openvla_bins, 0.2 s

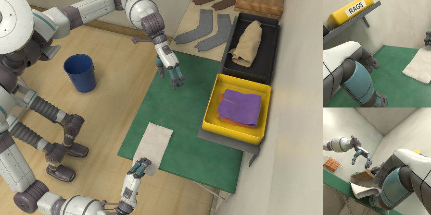R -73 249 1156, 47 -52 71, 14 -76 -64, 27, tips 22 31 154, 30 80 155, 6 77 155. L 32 -123 1208, 7 73 68, -61 -51 61, 75, tips 21 -10 153, 30 -106 154, 5 -106 154. Base. Camera 1918, -1 -56 -83

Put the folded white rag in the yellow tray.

128 130 129 128 128 128 37 128 131 128 128 126 128 128 125 128 128 128 128 128 128 128 162 128 128 128 128 128 128 128 128 128 128 128 128
